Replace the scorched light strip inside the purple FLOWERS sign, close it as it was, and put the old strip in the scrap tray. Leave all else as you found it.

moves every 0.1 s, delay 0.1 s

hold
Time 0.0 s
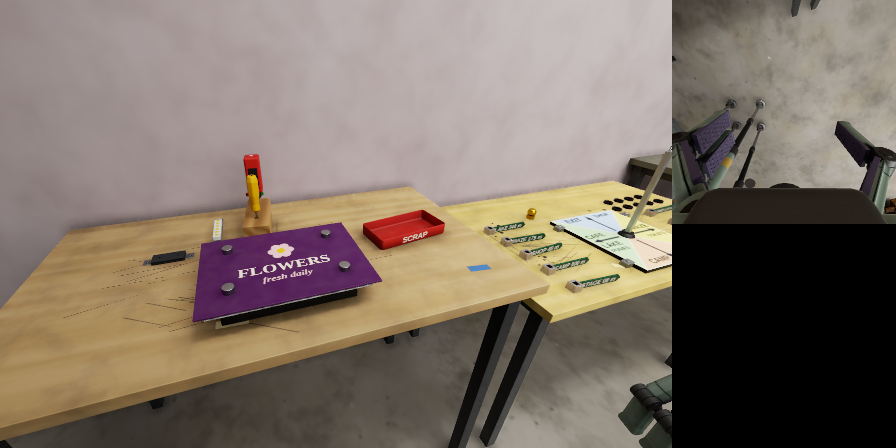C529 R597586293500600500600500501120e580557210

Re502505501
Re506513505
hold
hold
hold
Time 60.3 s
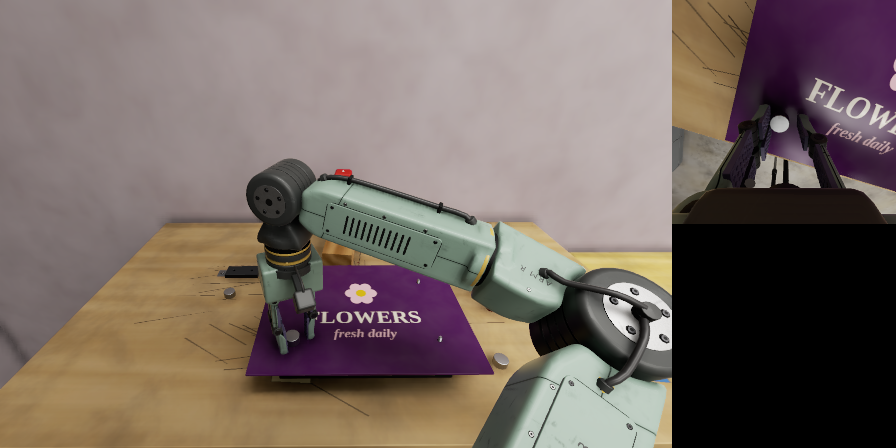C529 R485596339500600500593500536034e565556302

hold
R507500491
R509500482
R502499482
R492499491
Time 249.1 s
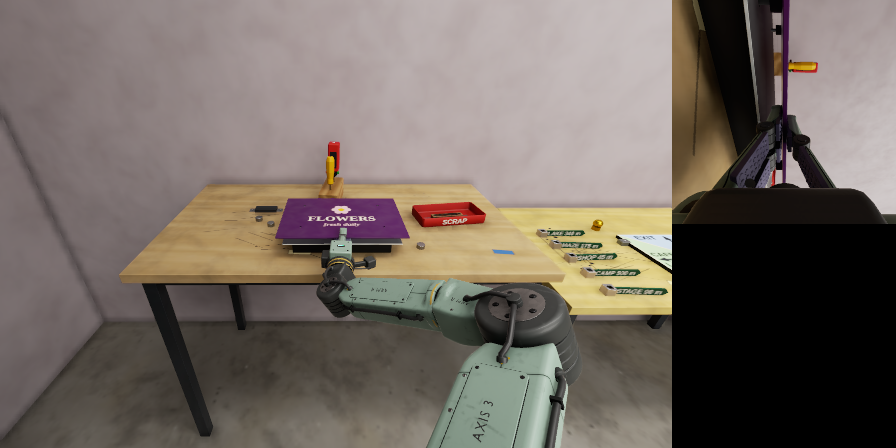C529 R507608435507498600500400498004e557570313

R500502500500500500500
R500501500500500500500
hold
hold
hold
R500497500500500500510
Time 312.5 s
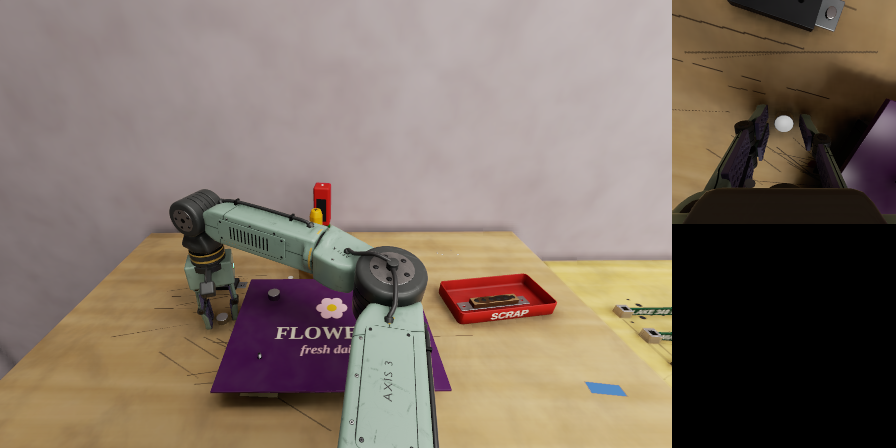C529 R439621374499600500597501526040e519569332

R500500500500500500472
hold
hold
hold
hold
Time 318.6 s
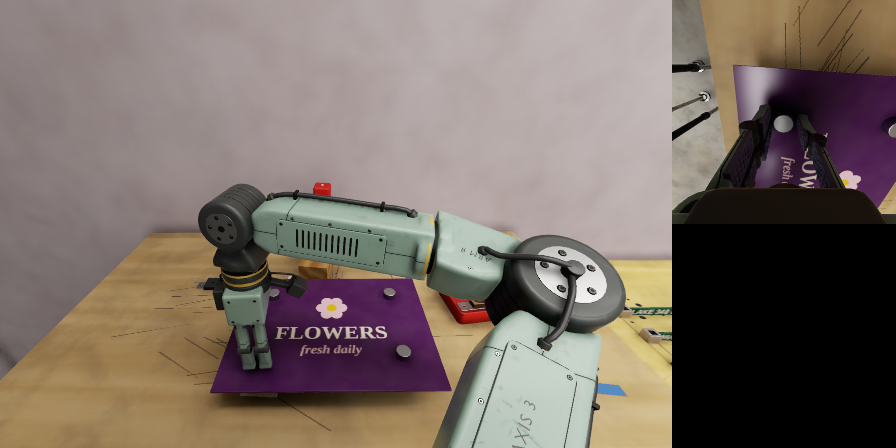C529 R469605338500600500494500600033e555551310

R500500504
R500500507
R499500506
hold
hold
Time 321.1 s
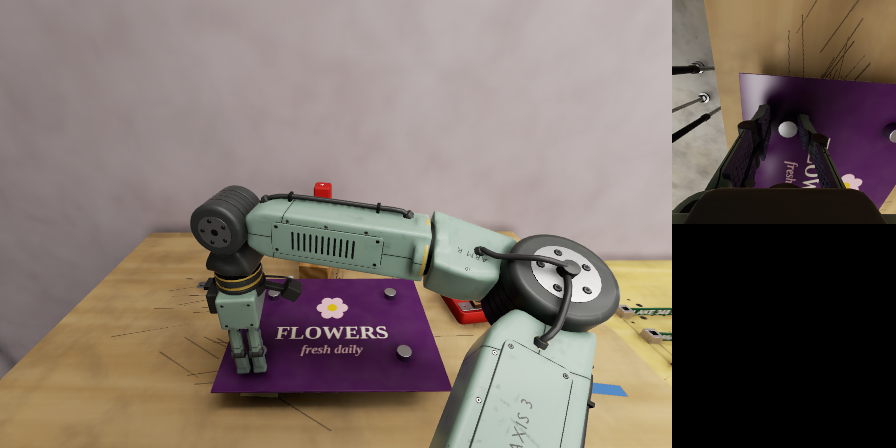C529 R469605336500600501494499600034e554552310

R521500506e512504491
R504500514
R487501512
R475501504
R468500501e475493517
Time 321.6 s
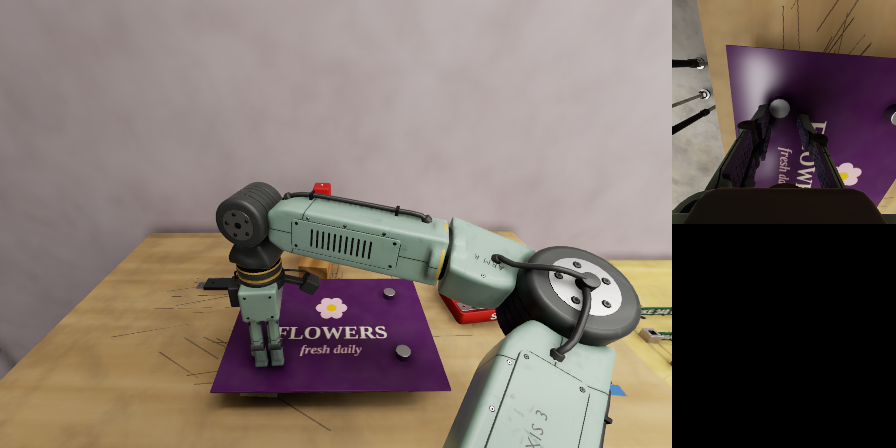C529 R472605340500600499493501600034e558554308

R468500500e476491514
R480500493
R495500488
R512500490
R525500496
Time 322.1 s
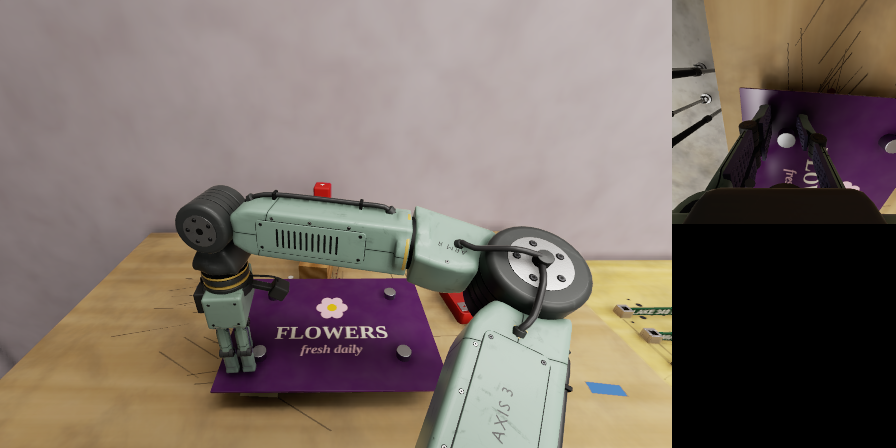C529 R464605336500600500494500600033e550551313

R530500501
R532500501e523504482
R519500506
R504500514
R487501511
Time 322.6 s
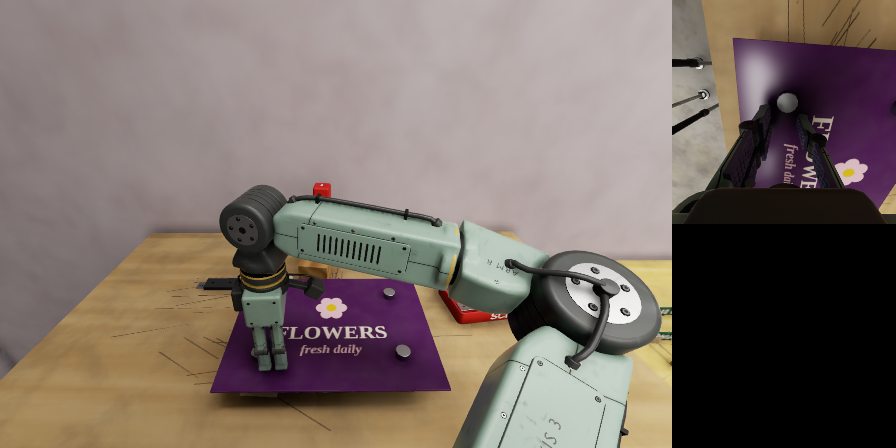C529 R476605339500600500494500600033e560554306

R475501504
R468500501e476492516
R469500500
R481500493
R494500488
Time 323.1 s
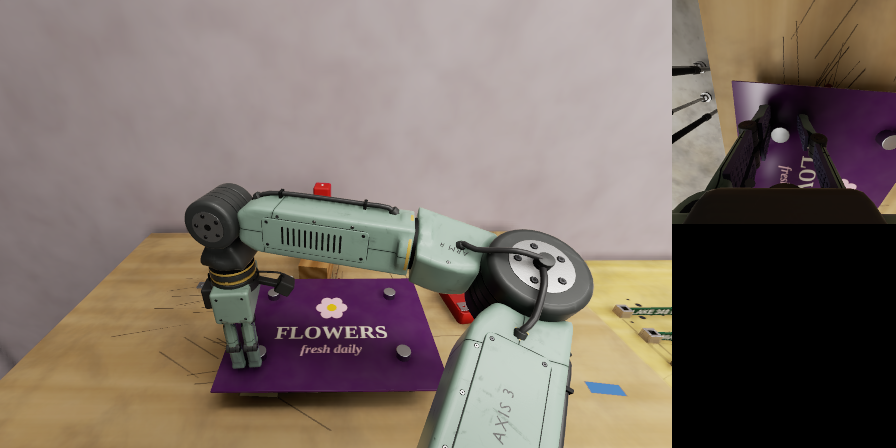C529 R464605339501600499494501600034e550552313

R511500490
R525500497
R531500501e524504482
R531500500e522503482
R520500506
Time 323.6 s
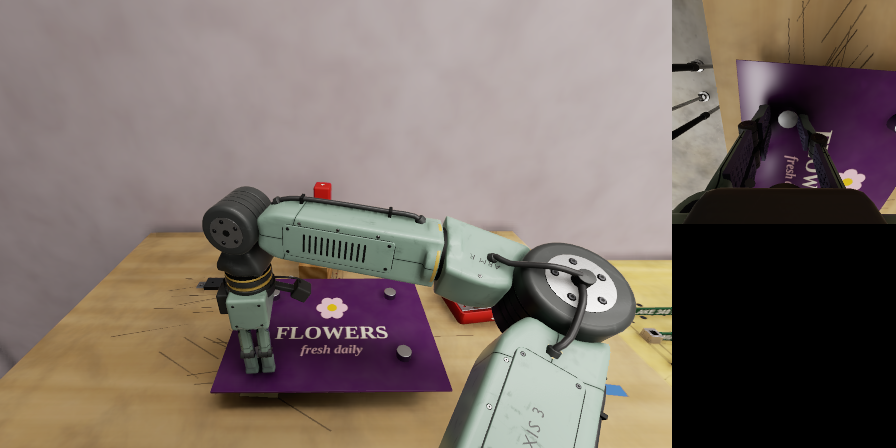C529 R472605336500600500494500600034e557553308

R504500514
R487501512
R477500504
R480500502
hold
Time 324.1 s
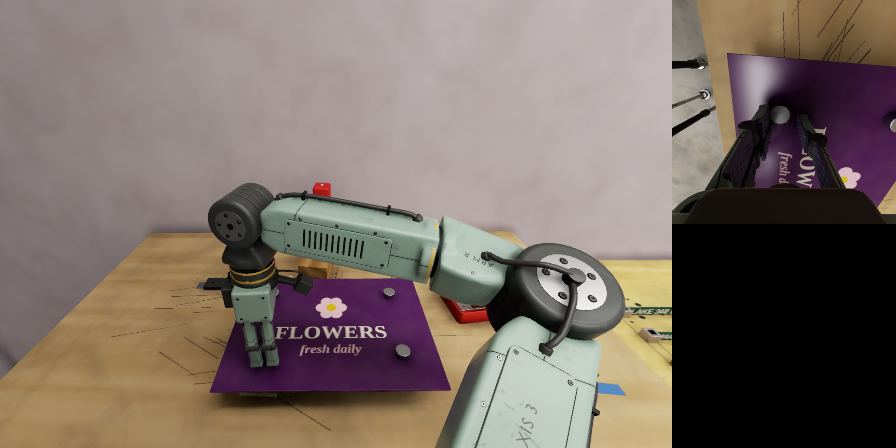C529 R470605340501600499493501600034e556554310

hold
hold
R498500499
R498500496501501501478e502497497
R499500496e502496497
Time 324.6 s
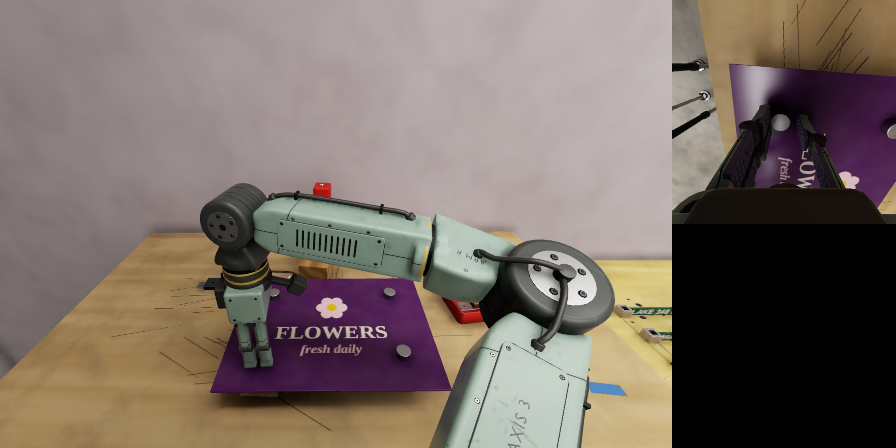C529 R469605339500600499493501600033e554554311

R500500497
hold
hold
hold
R500500500500503500500
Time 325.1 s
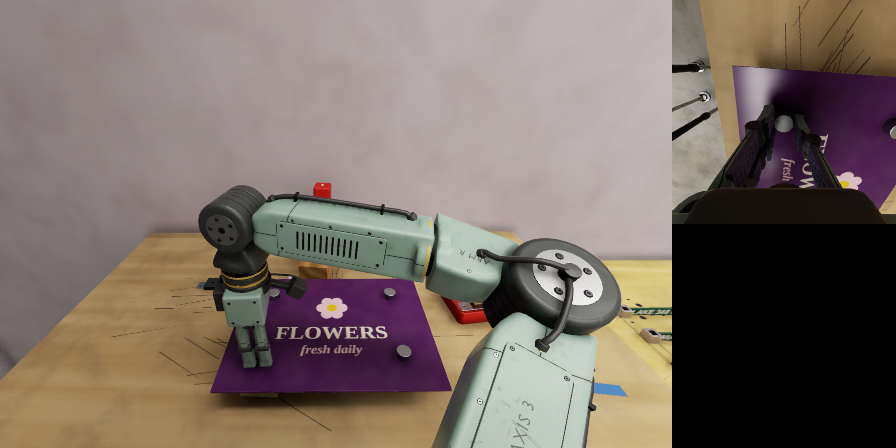C529 R469605338500600500494500600023e555553310

R500500500500521500500
R500500500500541500500e499497499
R500500500500551500500
R500500500500552500500e500498499
R501500500500553500500e500499499
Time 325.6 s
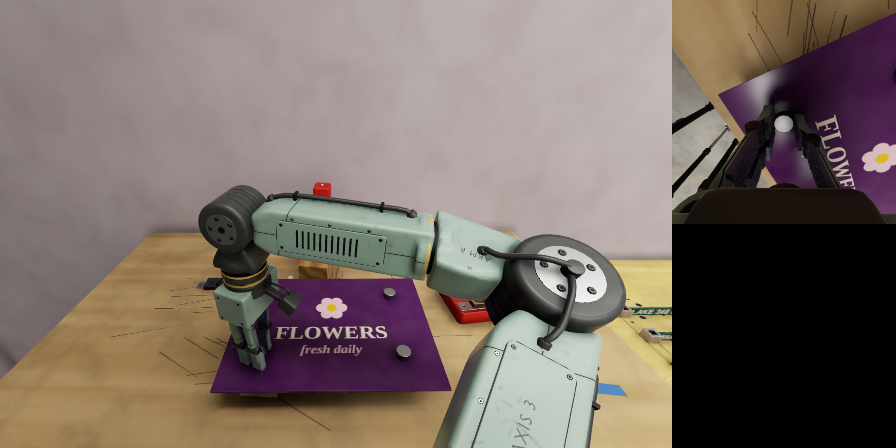C529 R469605338500600500548500588024e555551309

R500500500500553500500e500503501
R500500500499553500500e500502501
R500500500499552500500
R500500500500553500500e501499499
R500500500501554500500e500501500
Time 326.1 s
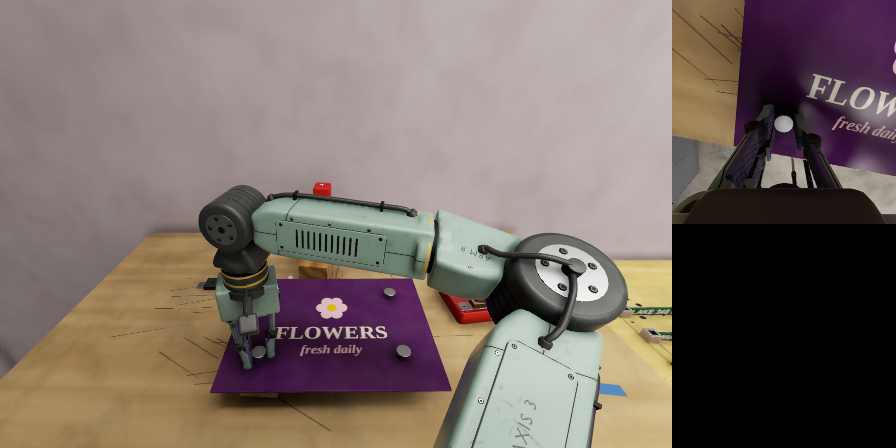C529 R469605338500600499599500513024e555551309

R500500501500552500500e501505502
R500500500500552500500
R501500501500553500500e501500499
R501500501500552500500
R501500501500553500500e501494496
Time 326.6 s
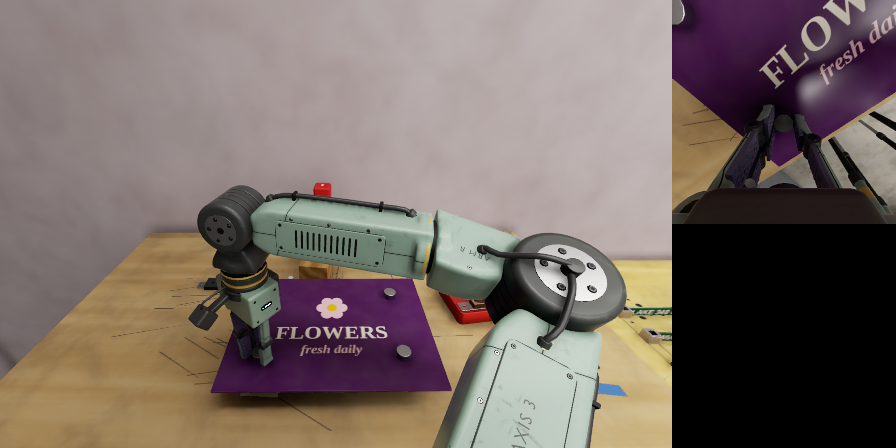C529 R469605338500600499569499427024e555551310

R501500501501549500500e501500499
R501500501501532499500
hold
hold
hold
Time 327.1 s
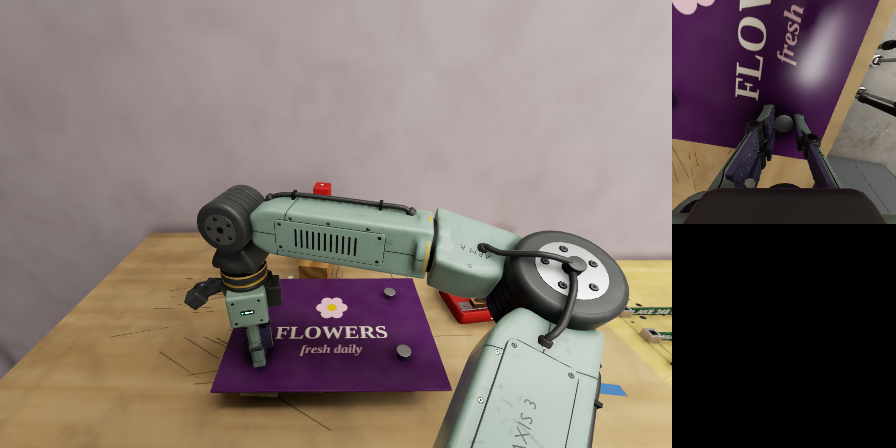C529 R469605338500600500520500402023e554550309

R500500501500501501517
hold
hold
hold
hold
hold
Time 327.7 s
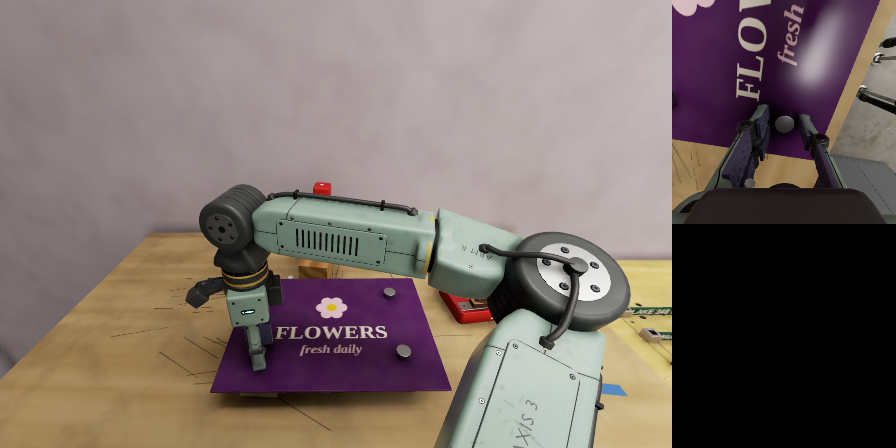C529 R469605338500600500519500402040e555550309

R500495499
R500485498
R500473493
R500463485
R501459479
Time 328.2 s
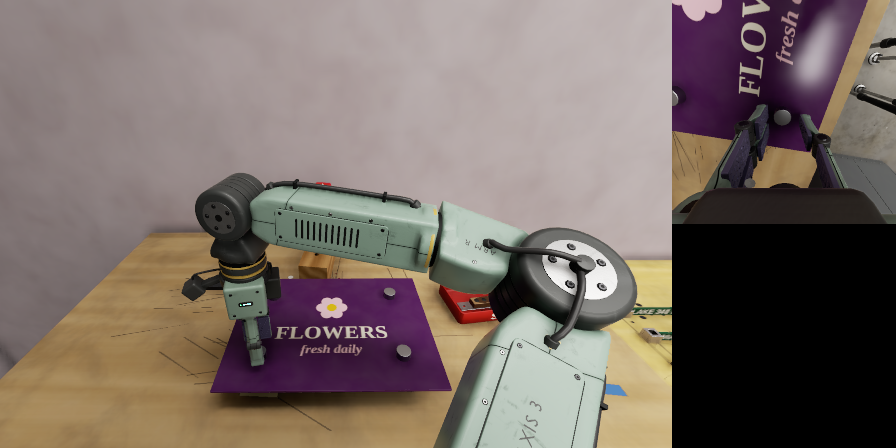C529 R469599337499600500519500402040e554548308

R501459477
R500466479
R499476484
R500486491
R500494496
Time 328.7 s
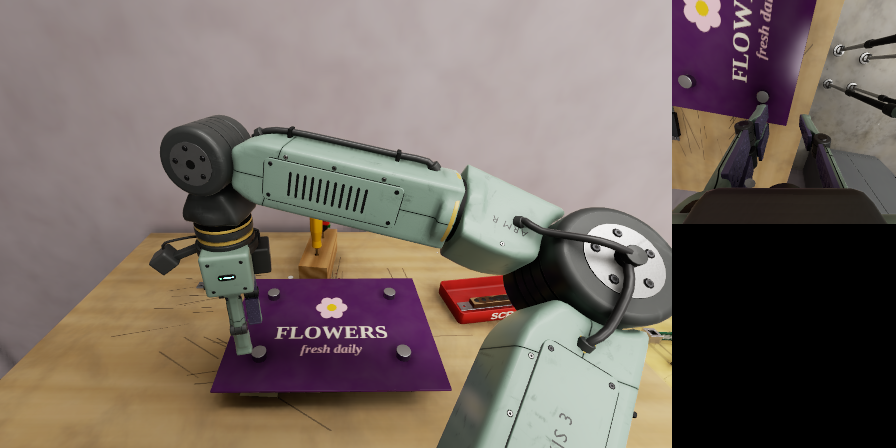C529 R469580327499600500519500402040e554540303

hold
hold
hold
hold
hold
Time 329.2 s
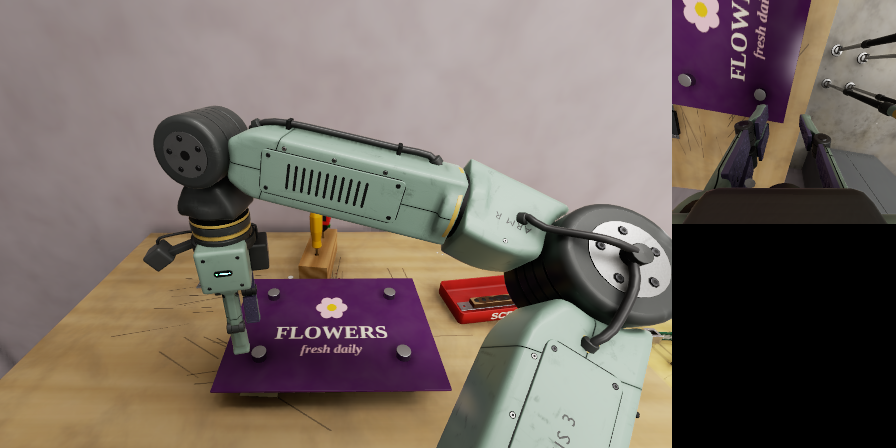C529 R469579325500600500519500402040e554539302

hold
hold
hold
hold
hold
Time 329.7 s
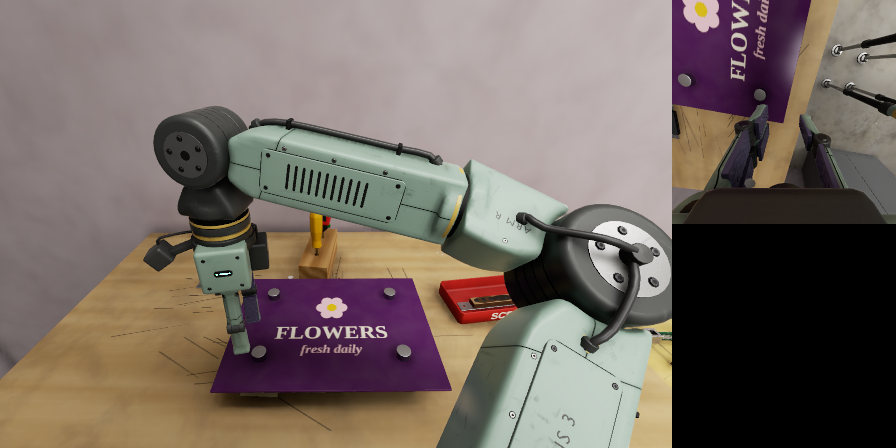C529 R469579325500600500519500402040e554539302

done
